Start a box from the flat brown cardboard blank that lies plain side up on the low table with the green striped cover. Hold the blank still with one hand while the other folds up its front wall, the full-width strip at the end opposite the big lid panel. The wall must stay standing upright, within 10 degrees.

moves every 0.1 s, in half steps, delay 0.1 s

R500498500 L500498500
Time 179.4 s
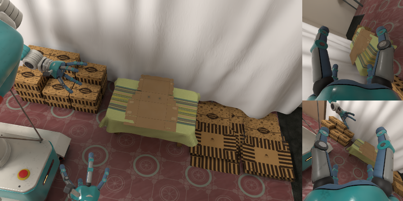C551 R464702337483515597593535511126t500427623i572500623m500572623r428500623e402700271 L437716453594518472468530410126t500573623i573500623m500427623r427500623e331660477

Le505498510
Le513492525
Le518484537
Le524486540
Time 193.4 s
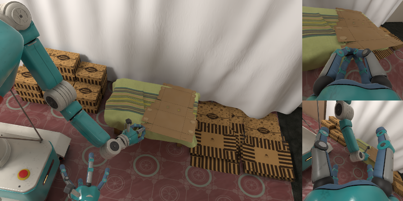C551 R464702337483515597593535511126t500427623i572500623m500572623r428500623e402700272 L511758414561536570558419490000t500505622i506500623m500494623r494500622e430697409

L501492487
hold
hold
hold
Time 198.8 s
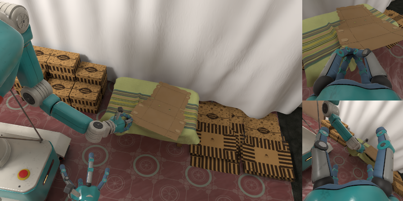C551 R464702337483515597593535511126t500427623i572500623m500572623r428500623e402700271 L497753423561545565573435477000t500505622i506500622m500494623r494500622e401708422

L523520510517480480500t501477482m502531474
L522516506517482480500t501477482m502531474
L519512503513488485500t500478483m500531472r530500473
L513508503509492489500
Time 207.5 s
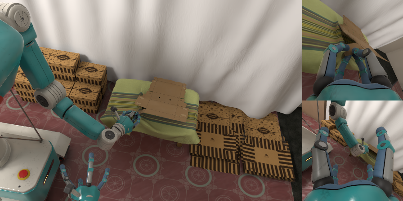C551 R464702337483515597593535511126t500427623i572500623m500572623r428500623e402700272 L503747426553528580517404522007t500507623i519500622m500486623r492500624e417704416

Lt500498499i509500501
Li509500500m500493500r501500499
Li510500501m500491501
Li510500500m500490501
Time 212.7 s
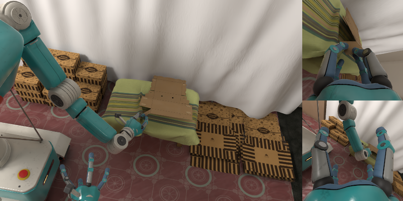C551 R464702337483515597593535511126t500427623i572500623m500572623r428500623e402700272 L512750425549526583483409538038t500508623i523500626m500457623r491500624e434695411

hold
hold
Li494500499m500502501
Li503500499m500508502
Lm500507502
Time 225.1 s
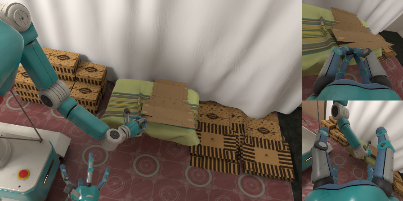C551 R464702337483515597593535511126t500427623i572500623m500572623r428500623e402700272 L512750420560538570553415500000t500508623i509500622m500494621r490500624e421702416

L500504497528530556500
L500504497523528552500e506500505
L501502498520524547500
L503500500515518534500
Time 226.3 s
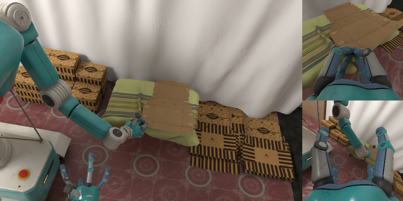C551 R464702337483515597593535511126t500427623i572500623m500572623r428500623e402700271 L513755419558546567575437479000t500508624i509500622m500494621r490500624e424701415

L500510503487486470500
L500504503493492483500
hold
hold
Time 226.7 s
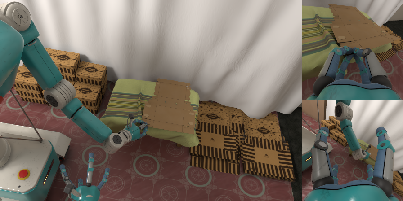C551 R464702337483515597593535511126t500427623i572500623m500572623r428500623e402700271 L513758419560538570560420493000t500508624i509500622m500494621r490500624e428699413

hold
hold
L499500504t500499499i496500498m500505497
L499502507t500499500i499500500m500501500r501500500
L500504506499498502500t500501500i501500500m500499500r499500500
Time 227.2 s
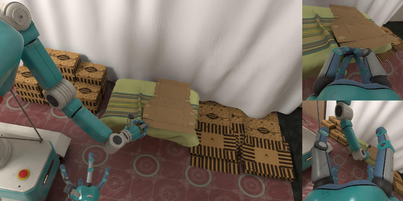C551 R464702337483515597593535511126t500427623i572500623m500572623r428500623e402700271 L513758419560538570560420493000t500508623i509500622m500494621r490500624e429699413

L500506503t500502500i502500500m500498500r497500500
L500504500497498503500t500504500i503500500m500497500r496500500
L501502498496496505500t500506500i505500500m500495500r494500500
L499500492496496507500t500508500i510500501m500489501r493500500
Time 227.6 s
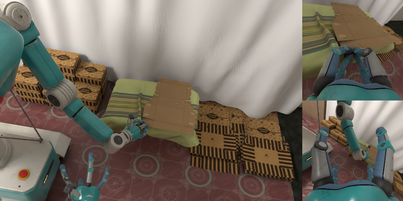C551 R464702337483515597593535511126t500427623i572500623m500572623r428500623e402700271 L513760420558540571561421494005t500510624i511500622m500492621r488500624e430698413

L496498483496496507500i508500501m500491501r495500499
L496494475494494510500i504500501m500494502
L497486470491492513500m500498501
L497474479491490516500
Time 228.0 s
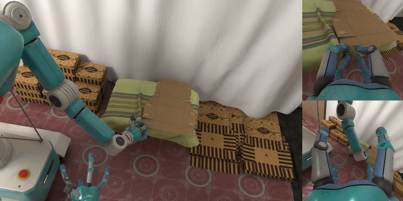C551 R464702337483515597593535511126t500427623i572500623m500572623r428500623e402700271 L513760417553546571566425500021t500517624i519500623m500483622r483500624e432696410

L497466495488488519500i499500500
L495466517487488521500e488510511
L498470536487488521500
L503484548487488521500
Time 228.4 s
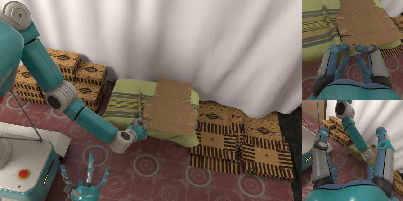C551 R464702337483515597593535511126t500427623i572500623m500572623r428500623e402700272 L512755415540559571575435512022t500518624i518500623m500482623r482500623e431696409

L506500553488490519500
L506510545492492515500
L502512534494494510500
L501506517
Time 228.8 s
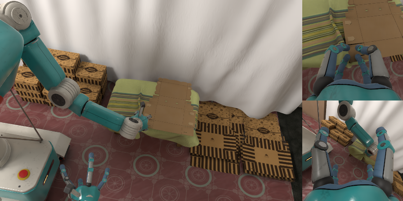C551 R464702337483515597593535511126t500427623i572500623m500572623r428500623e402700272 L512755426525569568582448522022t500518624i518500623m500482623r482500623e434696413

L500500506
hold
hold
L500502503500494500500t500504500i504500500m500496500r496500500
L502510504500488500500t500512500i512500500m500488500r488500500
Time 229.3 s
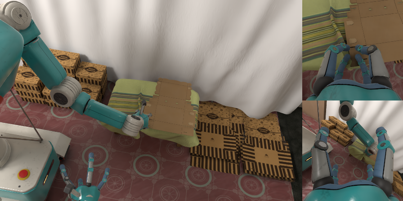C551 R464702337483515597593535511126t500427623i572500623m500572623r428500623e402700272 L512756428523571567583450524022t500518624i518500623m500482623r482500623e434696414

L503512505500486500500t500520500i520500500m500480500r480500500
L502510504500486500500t500525499i526500500m500474500r474500499
L497508503t500523499i525500500m500474500r475500499
L495508503m500475500r476500500
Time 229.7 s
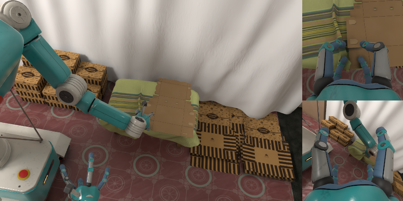C551 R464702337483515597593535511126t500427623i572500623m500572623r428500623e402700272 L513759429517571569580450532055t500536624i534500623m500468623r468500623e441691413

L490510505t500508500m500474499r477500500
L488510505m500472498r476500499
L485510505m500471498r475500499
L485512505m500471497r475500498
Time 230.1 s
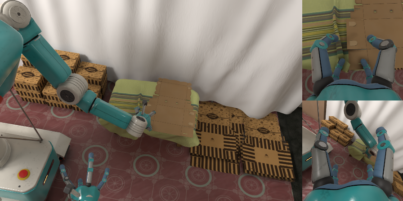C551 R464702337483515597593535511126t500427623i572500623m500572623r428500623e402699272 L513758430517570569579449533078t500551623i551500623m500460622r458500622e441691414

L485512505m500471497r475500498
L482514505m500473496r478500498
L481514507m500474496r480500498
L481514507m500474496r481500498
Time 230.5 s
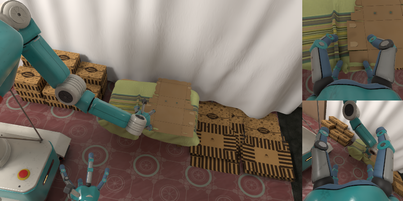C551 R464702337483515597593535511126t500427623i572500623m500572623r428500623e402700272 L513756430517571569579449533087t500552623i551500623m500451622r448500622e439693414

L482516505
R500496500 L482516505m500478497r485500498
L481516507r486500499
L481514507r488500499
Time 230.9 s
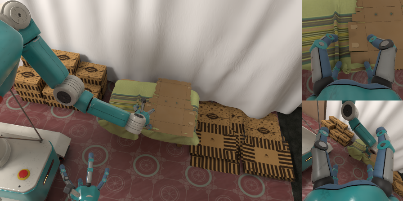C551 R464702337483515597593535511126t500427623i572500623m500572623r428500623e402700272 L512756431517571568579449533092t500552623i551500623m500446622r444500622e437694414

L482514508m500481497r490500499
L483516507r493500499
L483514507m500485497r495500499
L482514508m500487498r497500500
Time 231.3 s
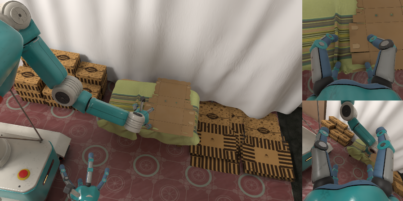C551 R464701337483515597593535511126t500427623i572500623m500572623r428500623e402700271 L511755432517571568579449534096t500552623i551500623m500442623r440500623e436695415

L482512508m500489498r499500500
Lm500490499r501500501
L488512505m500491499r503500501
Lm500493499r504500501
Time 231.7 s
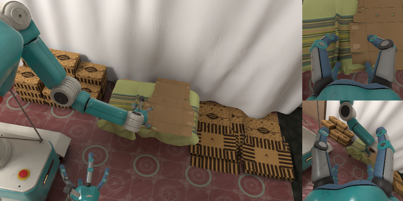C551 R464701337483515597593535511126t500427623i572500623m500572623r428500623e402700271 L510755433517571568579449534096t500552623i551500623m500442623r440500623e434696415

L489510506m500493499r505500500
Lm500494499r505500500
Lm500495499r505500500
L493508505m500495499r504500500
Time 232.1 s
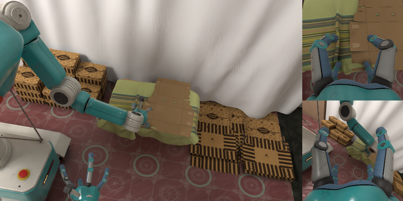C551 R464701337483515597593535511126t500427623i572500623m500572623r428500623e402700271 L509756433516571568580450534095t500552623i551500623m500444623r445500623e434696415

Lm500495500r503500500
Lm500495500r502500500
Lm500496500r501500500
hold
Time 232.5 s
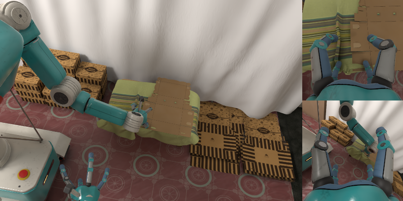C551 R464701337483515597593535511126t500427623i572500623m500572623r428500623e402700271 L509756433515571568580451533093t500552623i551500623m500446623r449500623e434696415

Lm500496500r499500500
Lm500497501
L496504505501500498500
Lm500497501
L495500506499494492500m500497500
L492496509498486485500m500497500
L491492511497480479500m500498500
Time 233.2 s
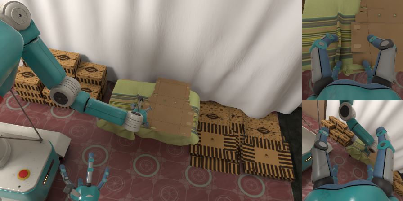C551 R464701337483515597593535511126t500427623i572500623m500572623r428500623e402700271 L509756433515571569577448537092t500552623i551500623m500447623r448500623e434696415

L488490511496476475500
L486490509496476475500m500499500
L488492508496478478500e485508505
L493494505496486486500m500501500e493506508
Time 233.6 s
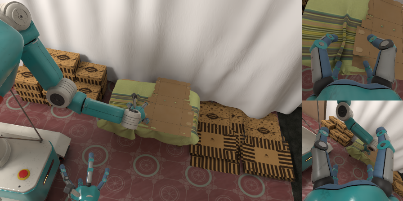C551 R464701337483515597593535511126t500427623i572500623m500572623r428500623e402700271 L506754435515571569560438550092t500552623i551500623m500446623r448500623e430698414

Le499502502
Lm500502500
L500498500
hold
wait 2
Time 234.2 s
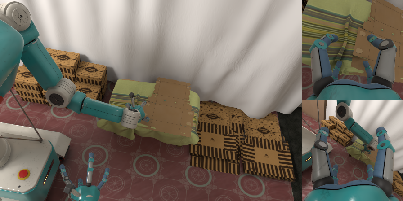C551 R464701337483515597593535511126t500427623i572500623m500572623r428500623e402700271 L506754436515571569555436554091t500552623i551500623m500448623r448500623e429699415

L500486500
L504474495
L510474485
L518482476
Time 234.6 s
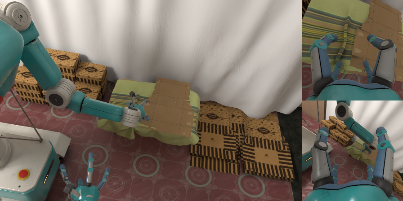C551 R464701337483515597593535511126t500427623i572500623m500572623r428500623e402700271 L507751435515571569556436554091t500552623i551500623m500448623r448500623e429699415

L522494472
L520508475
L512516484501500498500
L505520491
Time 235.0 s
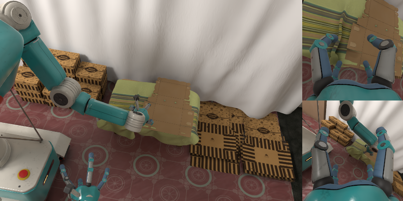C551 R464701337483515597593535511126t500427623i572500623m500572623r428500623e402700271 L511751429515571569555436553091t500552623i551500623m500448623r448500623e435695412

L501520496
L500516500
hold
L500500500
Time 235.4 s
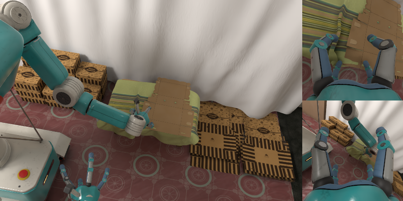C551 R464701337483515597593535511126t500427623i572500623m500572623r428500623e402700271 L511755429516571569555436553091t500552623i551500623m500448623r448500623e438693412

hold
Lm500501500
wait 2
L497494500
L498480499
L500466497500502500500
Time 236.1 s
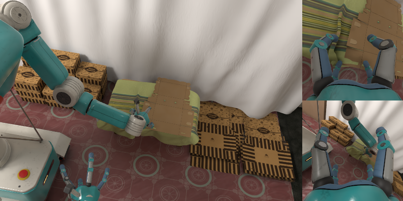C551 R464701337483515597593535511126t500427623i572500623m500572623r428500623e402700271 L511755429516571569555436553090t500552623i551500623m500448623r448500623e438693412

L494464500503512503500
L489470506506522502500
L484472512507528504500e444534518
L478474516507532504500
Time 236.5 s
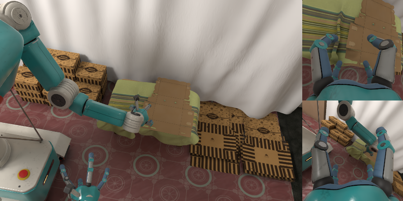C551 R464701337483515597593535511126t500427623i572500623m500572623r428500623e402700271 L511749429521570569560436547090t500552623i551500623m500448623r448500623e431697412

L474478520509534502500
L473480522509534502500
L473486524509534505500
L473490527509532505500
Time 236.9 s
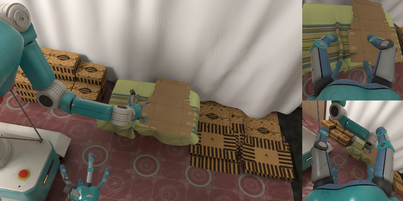C551 R464701337483515597593535511126t500427623i572500623m500572623r428500623e402700271 L506744433536567565571435527090t500552623i551500623m500449623r448500623e417704417

L473496527509532502500
L473498527509534502500
L473502527509534502500
L473504527507534504500e447508557
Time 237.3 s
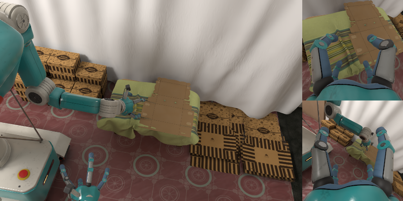C551 R464701337483515597593535511126t500427623i572500623m500572623r428500623e402700271 L501744439550564559577437503090t500552623i551500623m500449623r448500623e403708425

L475508529507534504500e452506561
L476512527507532504500e454502561
L478516526507532504500
L479516524509534502500
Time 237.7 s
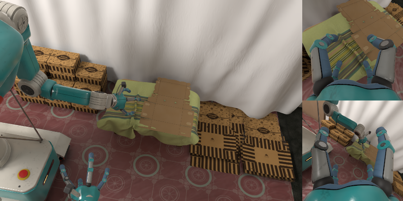C551 R464702337483515597593535511126t500427623i572500623m500572623r428500623e402700271 L495746445562562548577439480090t500552623i551500623m500449623r448500623e392710438

L482518521509532502500
L485520517506528502500
L491516513505522504500
L494512510503516503500
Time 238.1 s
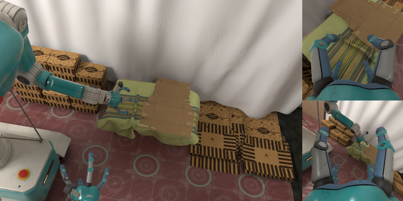C551 R464701337483515597593535511126t500427623i572500623m500572623r428500623e402700271 L492750449570561536571443459090t500552623i551500623m500449623r448500623e385708450

L495508506502510501500
hold
hold
hold
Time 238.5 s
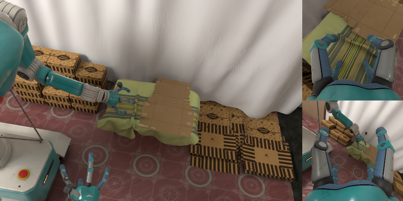C551 R464701337483515597593535511126t500427623i572500623m500572623r428500623e402700271 L491753450572562531568445452090t500552623i551500623m500449623r448500623e384707455

L500504500
L500512500
L500512500
L497508503
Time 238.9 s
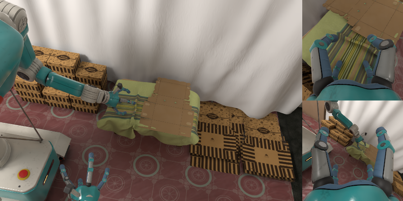C551 R464702337483515597593535511126t500427623i572500623m500572623r428500623e402700271 L491755450572562531568445452090t500552623i551500623m500449623r448500623e384707455

L489502509
L481498518
L477498523
L476498521
